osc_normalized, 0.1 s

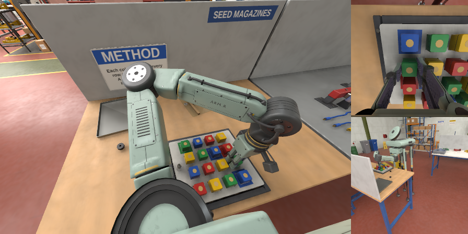R 361 -281 58, 0 0 -100, -3 100 0, 33. Base. Camera 234 -17 497, 66 -14 -74, -21 -98 0

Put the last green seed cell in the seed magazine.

[0.000, 0.000, -0.002, 0.000, 0.000, 0.000, 0.54, 0.000, 0.000, 0.000]
